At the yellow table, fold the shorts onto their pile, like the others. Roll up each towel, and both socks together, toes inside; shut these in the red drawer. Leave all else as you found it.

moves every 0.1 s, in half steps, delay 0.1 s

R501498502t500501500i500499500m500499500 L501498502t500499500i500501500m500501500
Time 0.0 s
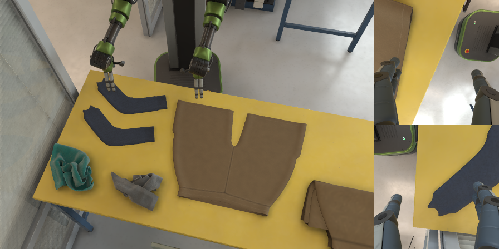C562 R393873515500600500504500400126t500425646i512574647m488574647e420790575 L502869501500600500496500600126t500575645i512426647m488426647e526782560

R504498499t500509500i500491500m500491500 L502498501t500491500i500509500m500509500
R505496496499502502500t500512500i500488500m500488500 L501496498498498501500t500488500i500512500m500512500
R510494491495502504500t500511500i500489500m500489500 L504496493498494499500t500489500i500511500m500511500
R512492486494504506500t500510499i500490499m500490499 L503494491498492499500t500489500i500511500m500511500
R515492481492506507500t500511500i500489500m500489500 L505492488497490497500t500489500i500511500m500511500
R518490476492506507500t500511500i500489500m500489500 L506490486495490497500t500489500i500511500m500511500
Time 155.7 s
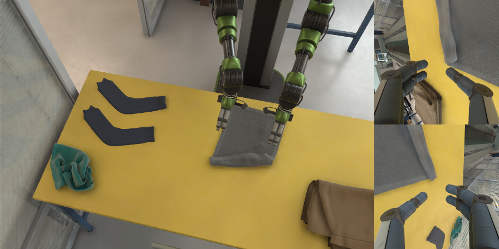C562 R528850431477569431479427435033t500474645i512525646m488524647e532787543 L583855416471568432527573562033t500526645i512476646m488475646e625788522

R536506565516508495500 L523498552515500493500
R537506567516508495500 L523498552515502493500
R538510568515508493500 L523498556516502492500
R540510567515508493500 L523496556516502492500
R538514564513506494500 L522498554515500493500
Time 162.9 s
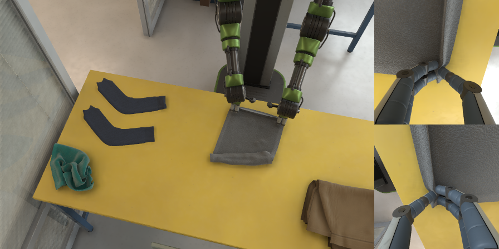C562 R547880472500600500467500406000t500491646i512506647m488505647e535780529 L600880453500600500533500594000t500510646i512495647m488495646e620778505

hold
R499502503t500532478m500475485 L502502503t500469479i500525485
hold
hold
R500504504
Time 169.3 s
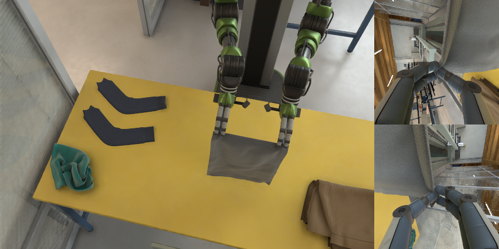C562 R521788392479532408493405468000t500493645i512505646m488505646e531775522 L574787379479532408507595531000t500508644i512496646m488495646e617776503

R497488488 L497488488
R499492494 L497490492498500501500
R499494498
hold
hold
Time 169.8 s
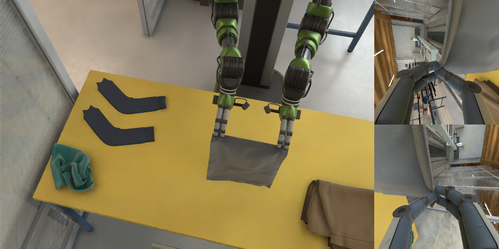C562 R520786389479532408493405469000t500493645i512505646m488505646e531773519 L574785377478531407507595530000t500508644i512496646m488495646e616774501

hold
hold
hold
hold
hold
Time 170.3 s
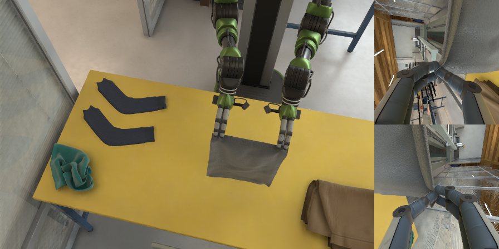C562 R520786389479532408493405469000t500493645i512505646m488505646e531773519 L573785377478531407507595530000t500508644i512496646m488495646e616774501

hold
hold
hold
hold
hold
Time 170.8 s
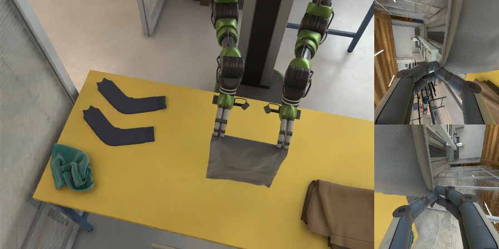C562 R520786389479532408493405469000t500493645i512505646m488505646e531773519 L573785377478531407507595530000t500508644i512496646m488495646e616774501

hold
hold
hold
hold
hold
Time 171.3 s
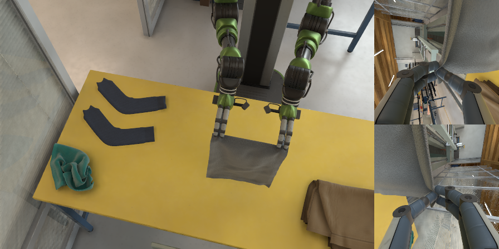C562 R520786389479532408493405469000t500493645i512505646m488505646e531773519 L573785377478531407507595530000t500508644i512496646m488495646e616774501

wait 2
R500502504 L500504504
R501508506 L501508506
R502516511 L504516510
R503522512 L503520512
R504526514 L504526514502500499500
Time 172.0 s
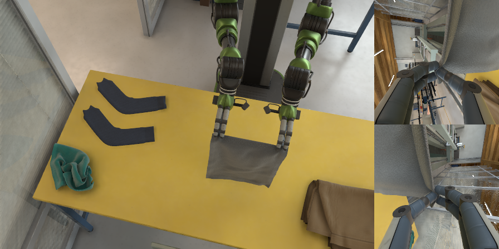C562 R520787389479532408493405469000t500493645i512505646m488505646e531774520 L574787377478531407507595530000t500508644i512496646m488495646e616775502

R503530517 L503532517
R503538520502500499500 L504538518
R505542523 L507544522503498501500
R504546526502500499500 L506546525504498500500
R507550531502500499500 L506548529
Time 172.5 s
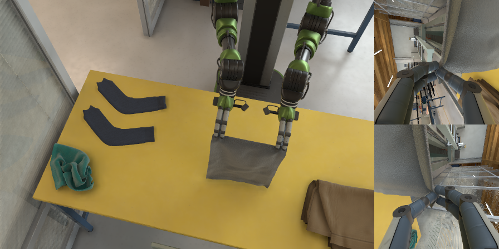C562 R521795393479532408493405468000t500493645i512505646m488505646e531777525 L575795381479532408507595532000t500508644i512496646m488495646e618778506

R507550533503500498500 L507550533503500498500
R507548538 L509550537
R508546540504500500500 L510548539504500500500
R508548542504500500500 L509546541504500500500
R509546544504500500500 L510546543504500500500
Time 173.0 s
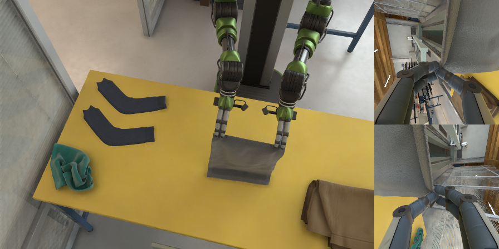C562 R522805399479534408492406467000t500493645i512505646m488505646e531781530 L576805387479535409508594534000t500508644i512496646m488495646e620781511

R510546546 L510546546
R512542549504500500500 L511544547503500498500
R510542550 L513542551503500498500
R511542552504500500500 L512540554504500500500
R511542552503500498500 L512540554504500500500
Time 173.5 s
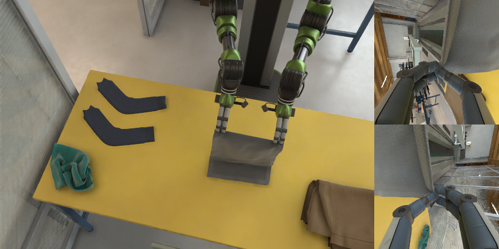C562 R524816409479538410492407463000t500493645i512505646m488505646e532786541 L578816397480538410509592537000t500508644i512496646m488495646e623787521

R512540554503500498500 L512540554504500500500
R511540555504500500500 L512540554504500500500
R512540556504500500500 L513540555503500498500
R512538556504500500500 L512540556503500498500
R512540556504500500500 L512540556504500500500
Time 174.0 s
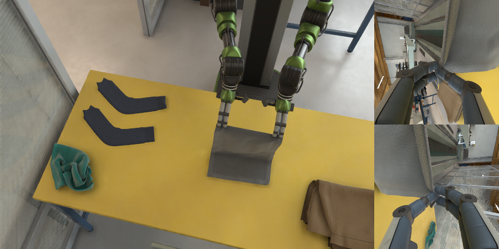C562 R526824419479540411491409461000t500493645i512505646m488505646e532789549 L580824407480541411509591540000t500508644i512496646m488495646e626790528

R512538556504500500500 L512538556504500500500
R512540556504500500500 L512538556504500500500
R512538554503500498500 L512540556504500500500
R511540555505500497500 L513540555504500500500
R511540555506500499500 L512540554504500500500
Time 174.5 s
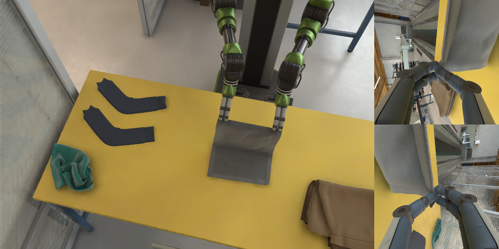C562 R528832431480543412490410458000t500493645i512505646m488505646e532792559 L582832418480544412510590543000t500508644i512496646m488495646e630793538

R512542554 L512542554505500497500
R511542552504500500500 L511540552505500497500
R511542552504500500500 L511540552
R510542550506500499500 L511542552504500500500
R511544552 L511542552504500500500
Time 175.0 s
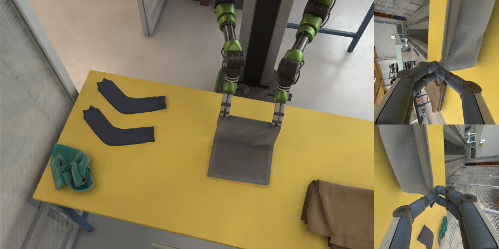C562 R530841441480547414490412455000t500493645i512505646m488505646e532794567 L584841429481547414511588546000t500508644i512496646m488495646e633794546

R510542550506500499500 L511542552506500499500
R511544552 L510542550506500499500
R510542550506500499500 L512542549506500499500
R511544552 L512544549
R510542550506498499500 L513544551506500499500
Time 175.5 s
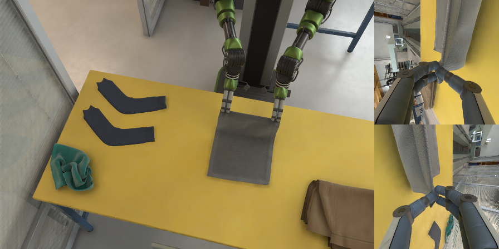C562 R532851452480550416489414451000t500493645i512505646m488505646e531794575 L586850440481551416512586549000t500508644i512496646m488495646e637795552

R510542550 L511542552
R510542550506500499500 L511542552506500499500
R510544550 L510542550506500499500
R512542549506500499500 L512544549506500499500
R510542550506500499500 L512542549506500499500
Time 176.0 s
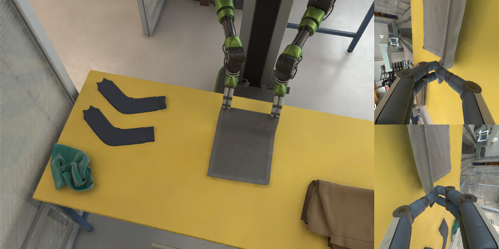C562 R535861463481554418488416447000t500493645i512505646m488505646e530794583 L589860451482555418512584553000t500508644i512496646m488495646e641794559

R510542550506500499500 L513542551506500499500
R510542550505500497500 L510542550506500499500
R512542549505500497500 L509542549
R510538546506500499500 L510540546504500500500
R509536541 L509536541504500500500
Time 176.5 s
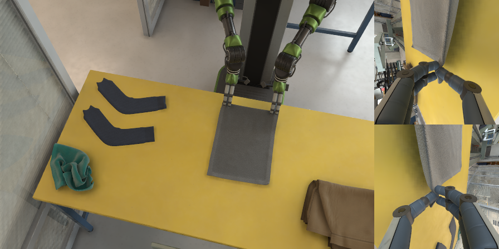C562 R537869472482557420487418444000t500493645i512505646m488505646e529794587 L590869460482558420513582556000t500508644i512496646m488495646e643794563

R507532538504500500500 L509530537504500500500
R507528533 L508528535506500499500
R506522529503500498500 L506522529
R504520526 L506518525
R504516521 L506516520
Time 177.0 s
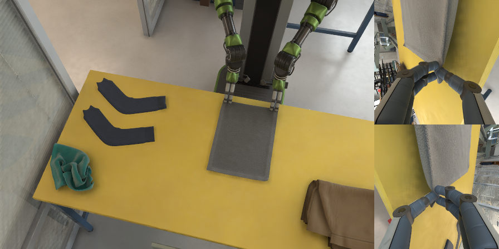C562 R538876480482560422486420442000t500493645i512505646m488505646e528794590 L592876468483561422513580559000t500508644i512496646m488495646e646794565

R503512517503498501500 L503512517502502499500
L502508511
hold
hold
hold
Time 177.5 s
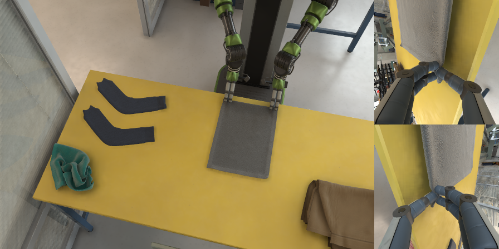C562 R539878483483561423487421440000t500493645i512505646m488505646e528794591 L593878471482561423514579560000t500508644i512496646m488495646e646794566

R501500506 L501498506
R503500512 L503498512
R506500520 L506500520
R506498525 L507500526
R507498531 L507500531
R509500537 L510500534
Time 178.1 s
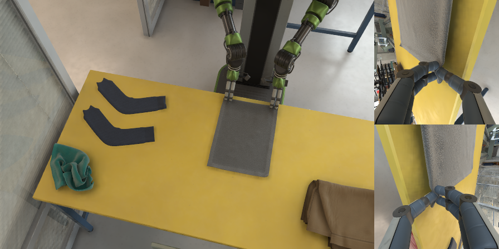C562 R539879485483561423487421440000t500493645i512505646m488505646e527793593 L593878473482562423514579560000t500508644i512496646m488495646e648793567

R511500540 L510500539
R512500542 L512500542
R510500543502502499500 L509500541
R511500540 L510500539501500502500
R509500537 L509500537
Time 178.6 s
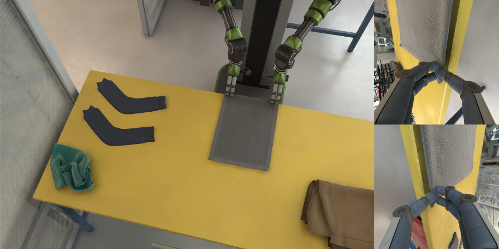C562 R541879493482561423487421440000t500493645i512505646m488505646e524792599 L595878481482562423514579560000t500508644i512496646m488495646e653792572

R508500532 L510500534503500501500
R507500531502500499500 L507498531
R507500526 L507500526
R508498524502500499500 L505500523502500499500
R506498520502500499500 L504500518
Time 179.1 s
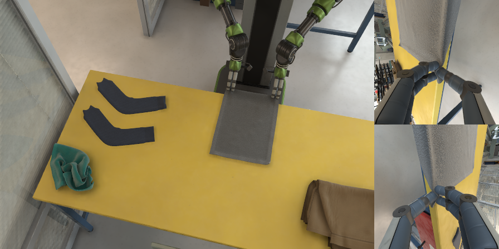C562 R543879500482562424486422439000t500493645i512505646m488505646e521791603 L597879488482562424514578561000t500508644i512496646m488495646e657791575

R504500518504500500500 L503498517504498500500
R502500515 L504498514
R502498511506500499500 L502496511506500499500
R501494506510500496500 L503494508511500498500
R501488502518500496500 L502490503518500496500
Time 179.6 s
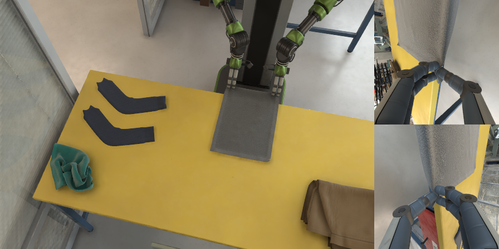C562 R544879503483564425485423437000t500493645i512505646m488505646e520791604 L597878491483564425514577563000t500508644i512496646m488495646e659790575

R500482500526500493500 L501484502526500493500
R501480497531500493500 L499480498531500493500
R501478497531500493500 L498478497531500493500
R499478494529500494500 L497478492529500494500
R497478488528500492500 L497478488529500494500
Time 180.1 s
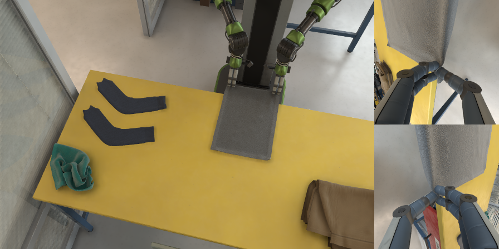C562 R544876504485577438482436425000t500493645i512505646m488505646e523792602 L597876491486577438517564575000t500508644i512496646m488495646e655791574

R495478484528500492500 L497478483528500492500
R494478480528500492500 L494478480528500492500
R493480478529500494500 L495480477528500492500
R494484475527500495500 L494484475526500493500
R494488475527500495500 L494488475526500493500
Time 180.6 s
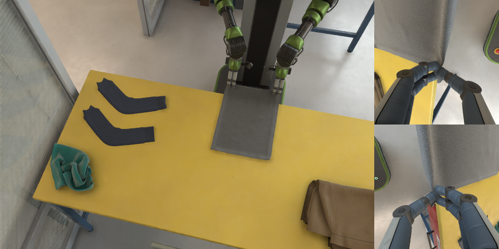C562 R543872501490589455480453414000t500493645i512505646m488505646e528794593 L597872488489589455520546586000t500508644i512496646m488495646e647793567

R494492475525500494500 L494492475526500493500
R494496475525500494500t500531479 L494496475525500494500
R493498474525500494500 L494498475525500494500
R493500474525500494500 L493502474525500494500
R492502472525500494500 L493502474525500494500
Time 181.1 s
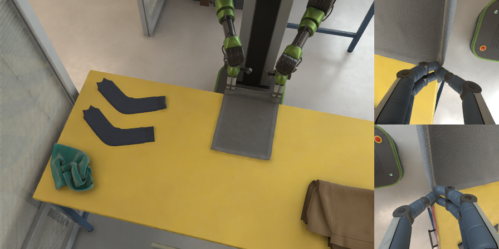C562 R542871496494596472478471407000t500493645i512505646m488505646e531795579 L596870483493596472521529593000t500508644i512496646m488495646e639795555

R492506472525500494500 L494504471525500494500
R493506474523500495500 L495506473522500493500
R494506475520500494500 L495506477518500496500
R493506478518500496500 L496506482514500496500
R494510480517500497500 L495510484512498497500
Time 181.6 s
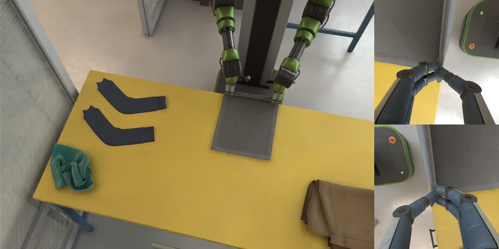C562 R540872490498599489477488403000t500493645i512505646m488505646e532793563 L594872478497599488522512597000t500508644i512496646m488495646e631793541

R496512482515500498500 L494514483512498497500
R496514482514500496500 L495516484512500497500
R497514483514500496500 L497514483512500497500
R496516486512500497500 L498514485512500497500
R497516488511500498500 L497514488511500498500
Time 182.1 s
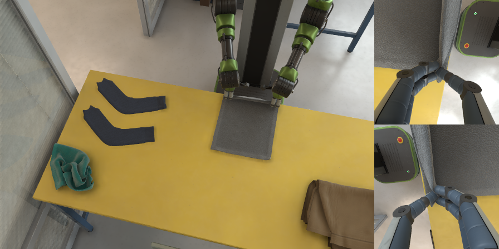C562 R539875485500600501477501403000t500493645i512505646m488505646e532789548 L593875474500600499522501598000t500508644i512496646m488495646e626790530

R496514490 L499512491508500497500
R499512494506500499500 L499512494506500499500
R499510498 L500510496
R499508498 L499508498
L499504498502500499500
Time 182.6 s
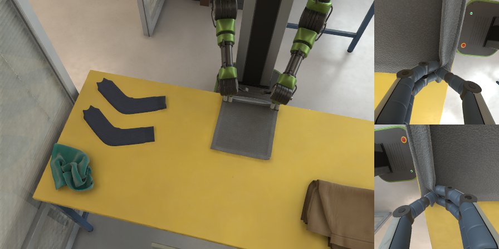C562 R539878484501600506477506403000t500493645i512505646m488505646e532787542 L593878472501600504522496598000t500508644i512496646m488495646e623788524

hold
L501500502
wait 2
Rt500528482i500478487m500479487 L501500502t500473483i500521488m500521488
R500500500t500512492i500492494m500493494 L500500500t500488493i500507495m500506495
R499500498t500492500i500510500m500510500 L499500498t500507500i500489500m500490500
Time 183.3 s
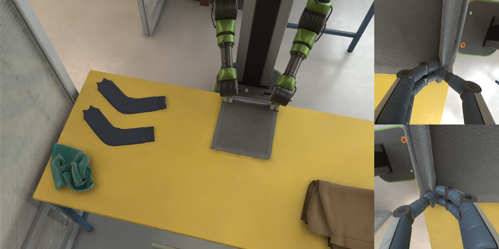C562 R539879483501600506477507403000t500493645i512505646m488505646e532786541 L593878471501600505522495597000t500508644i512496646m488495646e623788523

R498498497t500485501i500516501m500516501 L500500496t500514501i500483501m500484501
R498498497t500483502i500517501m500517501 L499500494498502501500t500516502i500483501m500483502
R499498494497500499500t500485502i500511501m500511501 L497498492t500514502i500489501m500489501
R499498494496500500500t500490501i500504500m500504500 L497498492t500510501i500496500m500496500
R499498494i500499500 L497498492497500502500i500501500
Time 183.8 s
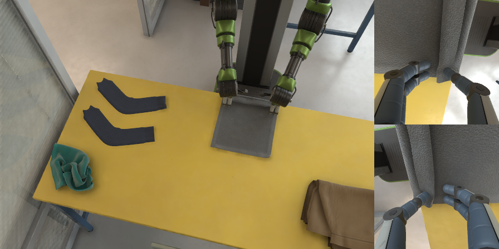C562 R539879482502600506477506403029t500475646i512522647m488522646e532786540 L593878470501600504523496597029t500524645i512478647m488478647e622787521

R499498494494500501500i500499500m500499500 L499498491496500500500t500503500i500501500m500501500
R499496491494500501500t500499500 L499498491496500500500t500501500
R498496489492500503500t500502500 L498496489494500501500t500498500
R497492488489500502500t500503500 L497494488492500503500t500497500
R496490486488500503500t500504500 L496490486488500503500t500496500
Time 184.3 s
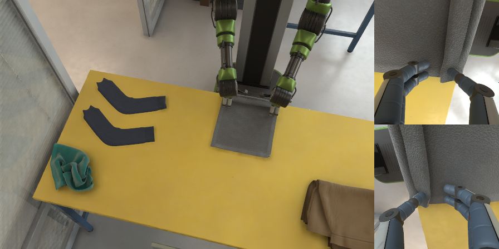C562 R538878480501600502477502403032t500472646i512522647m488521646e532786541 L592878468500600501523499597032t500528646i512479647m488479646e622787521

R496486486483500503500t500504500 L495486484483500503500t500496500
R497484488480500506500 L497482488480500506500
R497480492478500507500t500502500 L497480492477500505500t500498500
R498478497475500506500 L501478497475500506500
R499474503475500506500 L500476504474500507500t500499500
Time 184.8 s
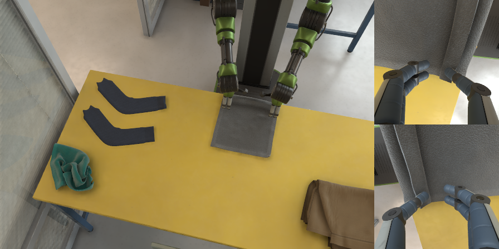C562 R537876477498600490477490403027t500477646i512522647m488521646e532789547 L591876464497600490522510597028t500523646i512479647m488479646e624789526

R503472508474500507500 L503474508474500507500
R503470512472500508500 L503470512472500508500
R504472514469500507500 L504470514469500507500
R505474516469500507500 L503474517469500507500
R503480517471500506500 L503480517471500506500
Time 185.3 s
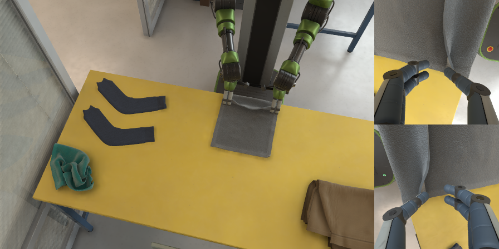C562 R538870478493595469478469408027t500477646i512522647m488521646e532793565 L592870465492595469521532592027t500522646i512479647m488479646e632794543

R504486518472500508500 L504486518474500507500
R506492520474500507500 L506492520474500507500
R507498522475500506500 L507498522475500506500
R506500525475500506500 L506502525475500506500
R506504529477500505500 L506502529477500505500
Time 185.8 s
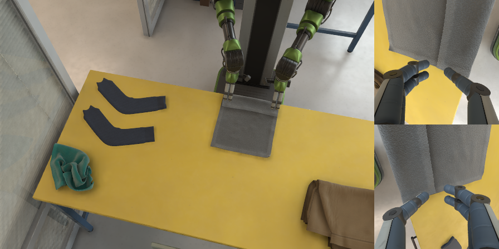C562 R538867481489588453480452415027t500477646i512522647m488521646e531794576 L592867468489588453520548585027t500522646i512479647m488479646e637795553

R508504532477500505500 L508504532478500507500
R507506533480500506500 L510506534480500506500
R507506531482500504500 L507506531483500506500
R506504525488500503500 L506506525486500504500
L504502514
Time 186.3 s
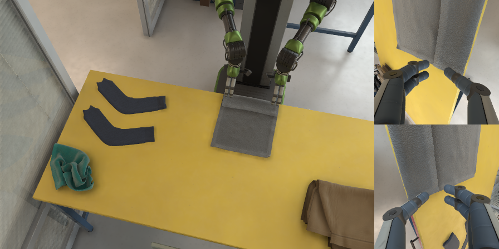C562 R540868486486579440482439423027t500477646i512522647m488521646e529794589 L594868474486579440518561577027t500522646i512479647m488479646e644794564

R501500506496500500500
hold
hold
hold
hold
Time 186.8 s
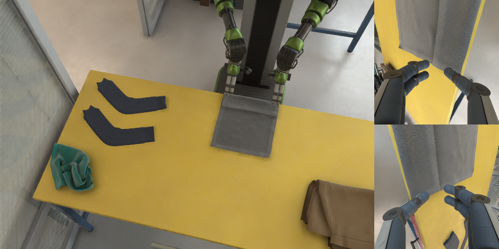C562 R540869488486577437482436425027t500477646i512522647m488521646e528794592 L594869476485577437517564575027t500522646i512479647m488479646e646793567

hold
R503502508503500501500t500496500i500504500m500504500 L501502506502500499500t500504500i500496500m500496500
R503504512506500499500t500491500i500509500m500510500 L502504511505500497500t500510500i500490500m500490500
R504508518511498498500i500509500 L503508517510500496500i500491500m500491500
R506510520512498497500 L504510521512500497500
R506514520514498496500 L504516521514500496500
R504518518514500496500 L504518518514500496500
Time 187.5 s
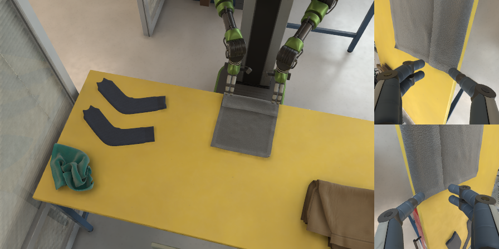C562 R540870490487580441482440422044t500469646i512530647m488530646e528794591 L594870478486580441518561577045t500531646i512470647m488470647e646794566

R503524512512500497500 L502522511512500497500
R501526506511500498500 L500524504512500497500
R499528498511500498500 L499528498511500498500
R499530494509500499500 L499530494508500497500
R499530494506500499500 L500532493506500499500
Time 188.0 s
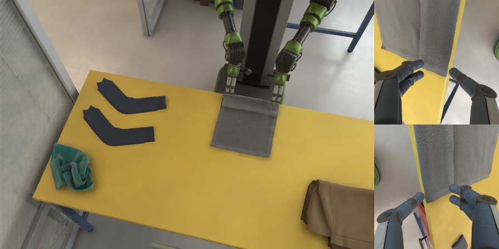C562 R541875492488585448481447417045t500468646i512531647m488531646e529794588 L595875480488585449519553583046t500532646i512469647m488469647e644794563

R500530496504500500500 L499530494
R500526496 L501526497
R499524498 L499522498
R500520500 L499518498
R500516500 L500516500
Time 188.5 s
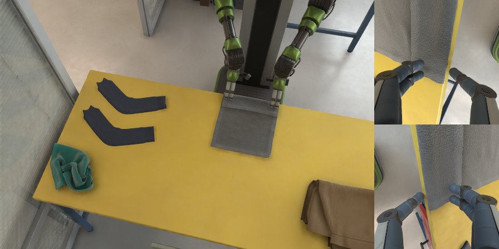C562 R541881491489587451481450415045t500468646i512531647m488531646e530794583 L595881479489586451520550584046t500532646i512469647m488469647e641794559

R500512500 L500512500
R500508500 L501508502
L501504502
L501502502
hold
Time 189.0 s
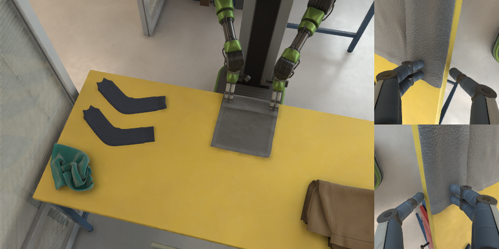C562 R541884491489587451481450416046t500468646i512531647m488531646e530795582 L594884478489586451520550584046t500532646i512469647m488469647e641794558

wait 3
R500500504 L500500504
R501500506 L501500506
R504500510499500498500m500499501 L502500511
R503500512497500499500i500499500 L503500512498500501500m500501500
R504500514 L504500514i500501500
